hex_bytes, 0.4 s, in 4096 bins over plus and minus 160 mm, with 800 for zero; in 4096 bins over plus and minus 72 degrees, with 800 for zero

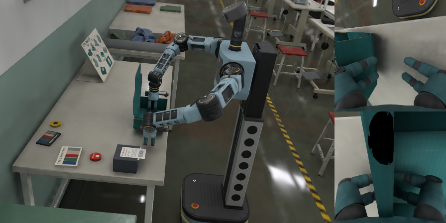R -4 1027 1873, 0 100 3, -7 3 -100, 4, tips 19 -11 106, 19 9 105, -19 9 105, -19 -11 106. L -4 977 1500, 4 77 64, -4 64 -76, 49, tips 19 33 116, 19 -32 116, -19 -32 116, -19 32 116. Base. Camera 1807, 4 48 87, 100 -8 0

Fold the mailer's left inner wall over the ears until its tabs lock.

800800800800800800FED8008008008008008008008008008008008007424FE9828008008007058018178158007C98208007E281480081A812800800800
